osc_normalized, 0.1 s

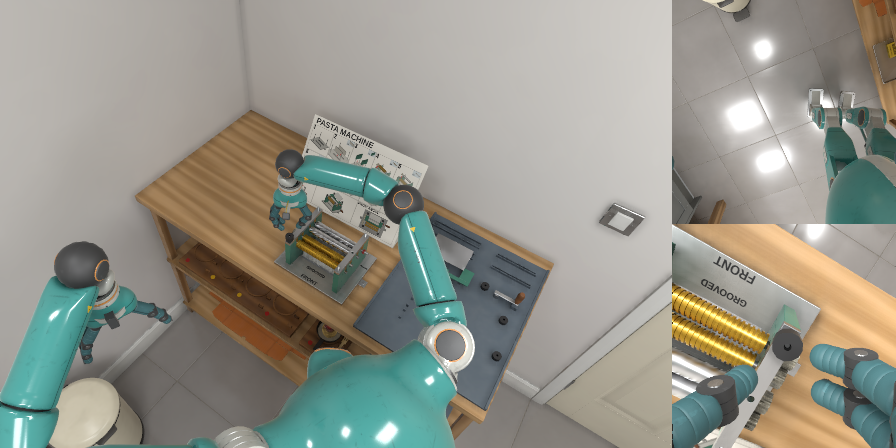R 578 -136 205, 0 1 -100, 53 85 1, 30, tips 0 -24 145, 12 23 147, -12 23 146. L 331 330 407, 0 0 -100, 0 -100 0, 126, tips 0 75 145, 12 -74 147, -12 -74 147. Base. Camera -181 229 1249, 52 -36 -78, -50 -86 6

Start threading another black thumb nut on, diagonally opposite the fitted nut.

[0.000, 0.000, 0.000, 0.000, 0.000, 0.000, 0.52, 0.000, 0.000, 0.000, 0.000, 0.000, 0.000, 0.000, 0.000, 0.000, 0.000, 0.000, 0.000, 0.000, 0.000, 0.000, -1.00, 0.000, 0.000, 0.000, 0.000, 0.000, 0.000, 0.000, 0.000, 0.000, 0.019, 0.023, -0.021]
